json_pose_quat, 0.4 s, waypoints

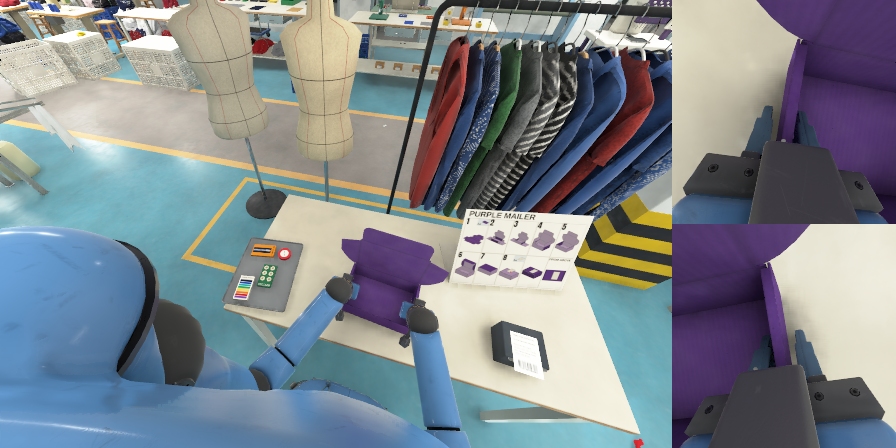R 482 -127 27, 51 -2 -86, -3 -100 0, 30. L 490 114 27, 51 -1 -86, -3 -100 0, 30. Camera 98 26 881, 60 21 -77, 33 -94 0
{"right": {"position": [0.482, -0.127, 0.027], "rotation": [0.005, 0.964, -0.016, 0.266], "gripper": 0.030}, "left": {"position": [0.490, 0.114, 0.027], "rotation": [0.002, 0.964, -0.017, 0.265], "gripper": 0.030}}

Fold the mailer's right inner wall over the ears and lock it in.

{"right": {"position": [0.482, -0.127, 0.067], "rotation": [0.006, 0.962, -0.016, 0.273]}, "left": {"position": [0.491, 0.113, 0.057], "rotation": [0.002, 0.961, -0.016, 0.275]}}
